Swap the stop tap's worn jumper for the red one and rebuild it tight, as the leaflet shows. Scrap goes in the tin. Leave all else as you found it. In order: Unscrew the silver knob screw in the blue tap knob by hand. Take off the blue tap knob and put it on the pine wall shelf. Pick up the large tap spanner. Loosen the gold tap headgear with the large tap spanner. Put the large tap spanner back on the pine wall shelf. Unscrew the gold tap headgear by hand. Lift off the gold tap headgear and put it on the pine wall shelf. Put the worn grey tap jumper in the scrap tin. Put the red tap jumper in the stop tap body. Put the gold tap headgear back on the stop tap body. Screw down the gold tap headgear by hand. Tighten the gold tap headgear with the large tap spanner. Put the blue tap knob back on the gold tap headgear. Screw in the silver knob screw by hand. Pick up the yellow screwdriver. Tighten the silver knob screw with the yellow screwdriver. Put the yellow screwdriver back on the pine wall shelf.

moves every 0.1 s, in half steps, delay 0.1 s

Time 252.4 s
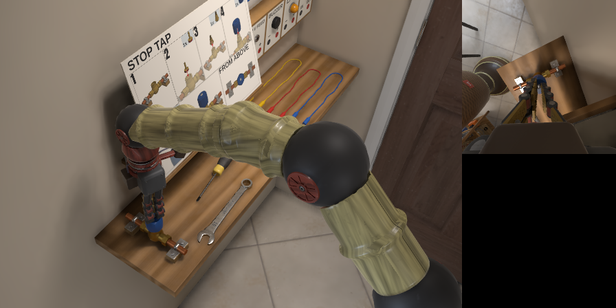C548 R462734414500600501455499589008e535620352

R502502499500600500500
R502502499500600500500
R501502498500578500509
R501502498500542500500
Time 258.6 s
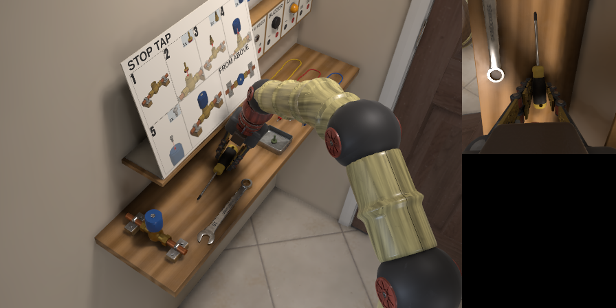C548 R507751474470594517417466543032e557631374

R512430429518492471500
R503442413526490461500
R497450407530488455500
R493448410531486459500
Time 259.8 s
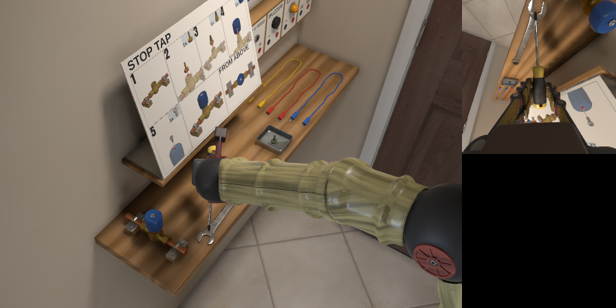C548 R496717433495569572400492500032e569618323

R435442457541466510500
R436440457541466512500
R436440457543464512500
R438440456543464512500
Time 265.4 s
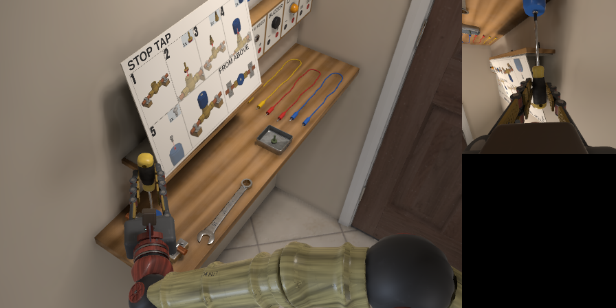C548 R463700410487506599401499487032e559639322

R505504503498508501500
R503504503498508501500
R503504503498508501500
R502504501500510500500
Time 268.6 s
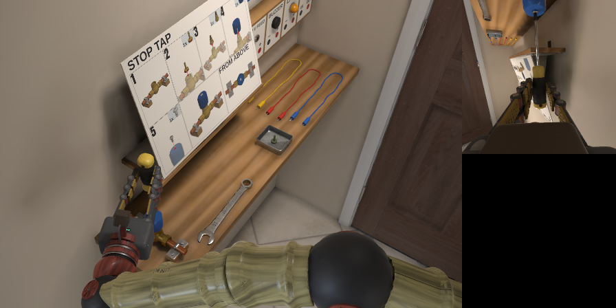C548 R463700411508506600400498508032e545641324

R510452505496494501500
R521464514486500502500
R539494526476504503500
R564524543463508503500
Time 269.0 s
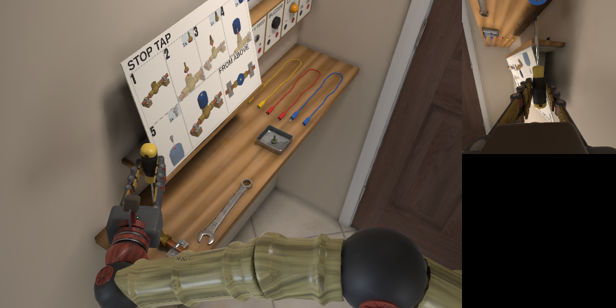C548 R466694412506512599400498506032e551637323

R582546556451510505500e549476504
R590556562445510506500e549480504
R592558560444510507500
R590560560441510506500
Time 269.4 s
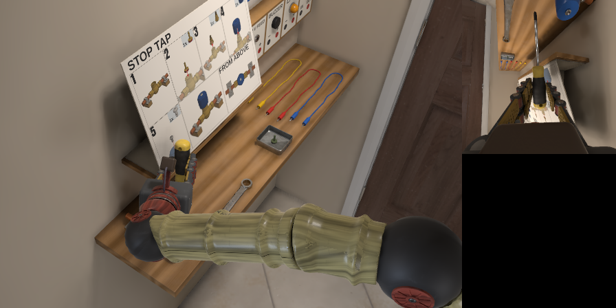C548 R482704424511545588401498514032e561632323

R588560561442510507500
R580560563447510510500
R572558566450510513500
R560560572452510521500
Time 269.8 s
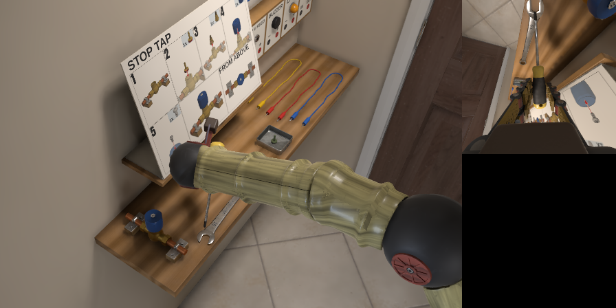C548 R499718437512577562402498521032e564626328

R547560578456510528500
R534562584462510533500e478516592
R523562587466512538500e486530603
R514560586471512540500
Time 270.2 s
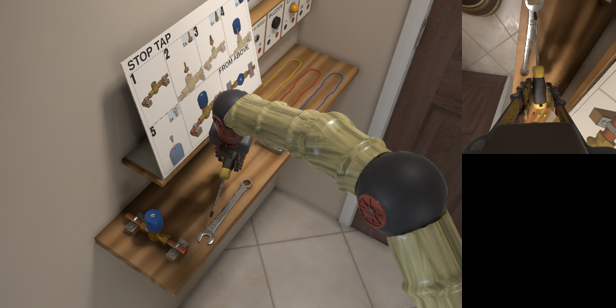C548 R508731454498594534406487531032e559625344

R506552582475510541500
R503546564481508533500
R500538546487508525500
R493534525492506515500
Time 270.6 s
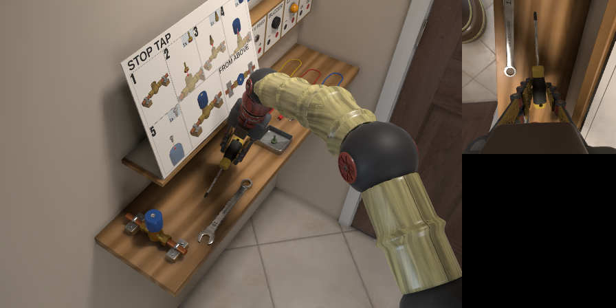C548 R510743471475595518414470542032e558633365

R491532511497502509500
R489532504
R488534502
R487532504
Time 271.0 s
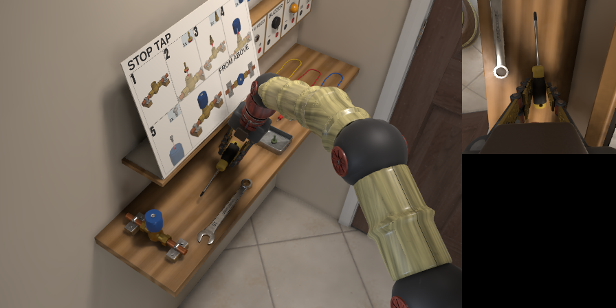C548 R508750474470594516417466544032e558639373

R489528504
R494514500
hold
hold
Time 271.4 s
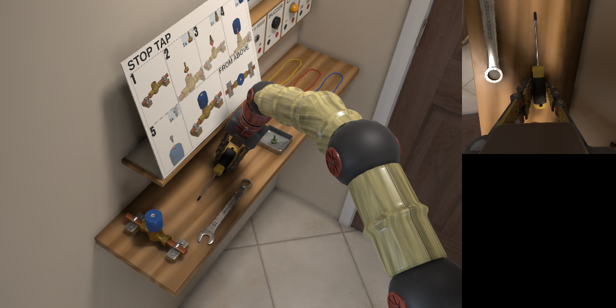C548 R506756475470594516417466544032e556642375

hold
hold
hold
hold
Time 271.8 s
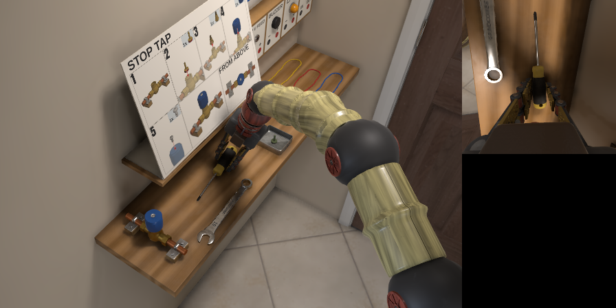C548 R506756475470594516417466544032e556642375

R501496498
hold
hold
hold
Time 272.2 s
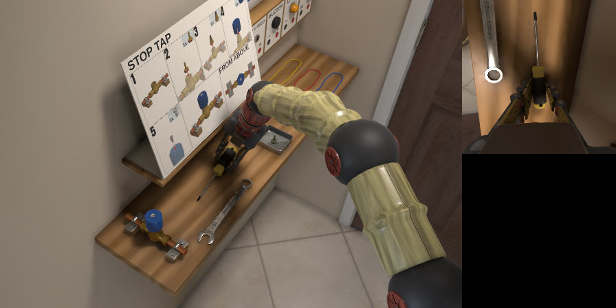C548 R506756475470594516417466544032e556642375

R501496498500500500515
R501496498500500500511
hold
hold
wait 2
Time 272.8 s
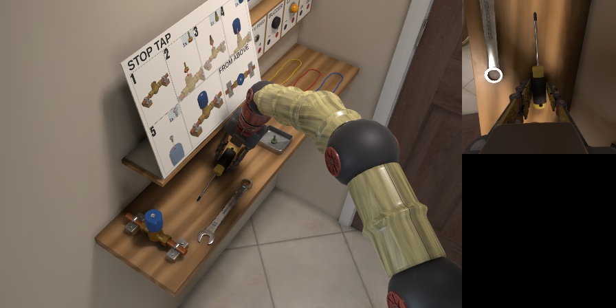C548 R506756475470594516417466544040e556642375

R503492497
R508472493
R515450489500502500500
R526434482501510502500
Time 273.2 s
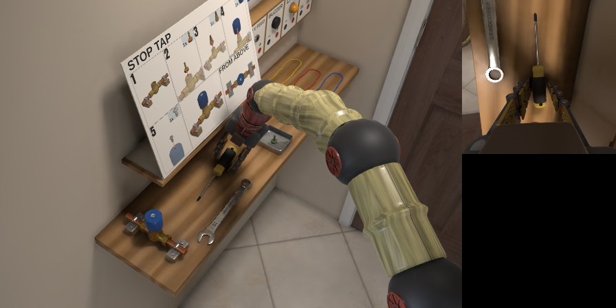C548 R507753475470594516417466544043e557639373

R536432474501522502500
R550430466503542503500
R562428458505558503500
R565430453506566505500
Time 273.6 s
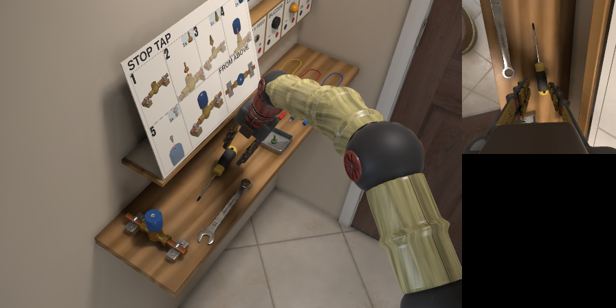C548 R515739469472593524429463561043e563629358

R562434456503562503500
R551446463503554503500
R542456473502544501500
R531468478502532499500
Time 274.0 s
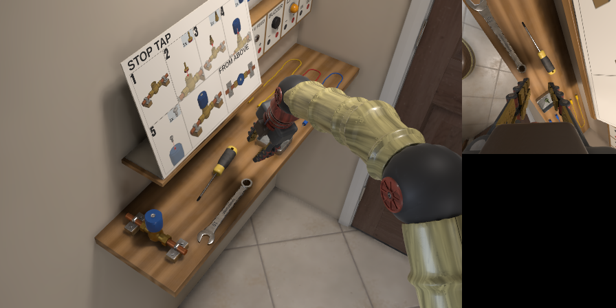C548 R527727461482591538461458582043e568622342

R521476485500522500500
R512488492
R505494496
hold
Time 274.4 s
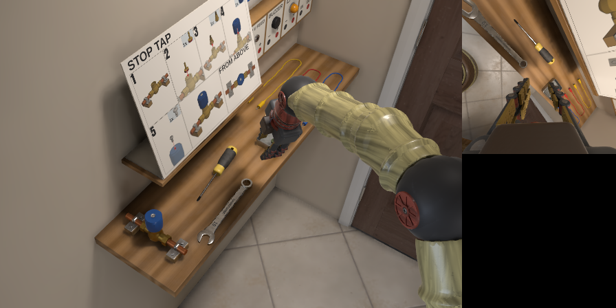C548 R531723459487591540473458587043e569621338

hold
hold
hold
R501496496
R500496494
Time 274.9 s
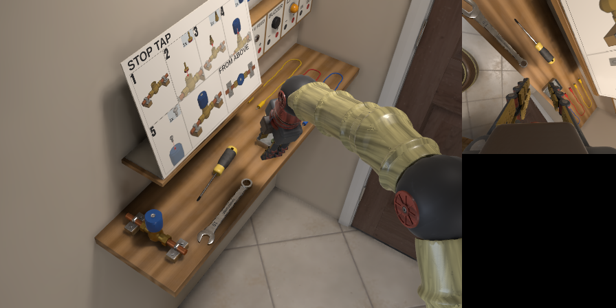C548 R531723459487591540472458587043e569621338

hold
hold
hold
hold
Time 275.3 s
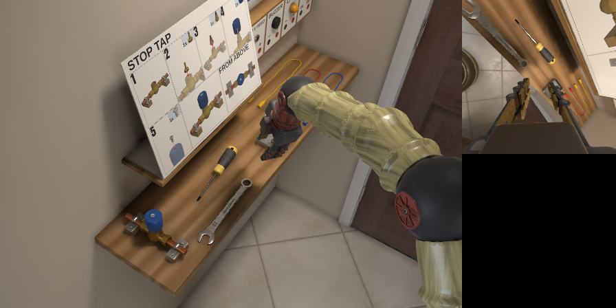C548 R531723458487591540472458587043e569621338

hold
hold
hold
hold
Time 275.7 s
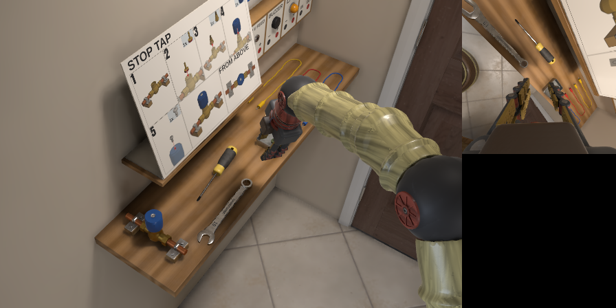C548 R531723458487591540472458587043e569621338

hold
hold
hold
hold
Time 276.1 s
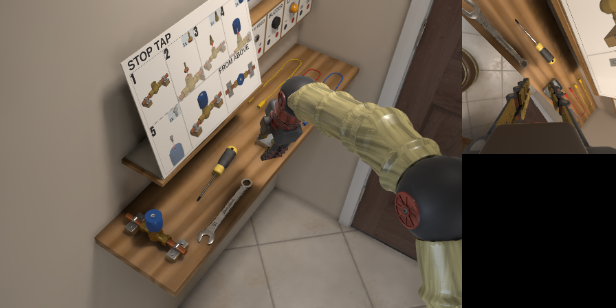C548 R531723458487591540472458587043e569621338

done
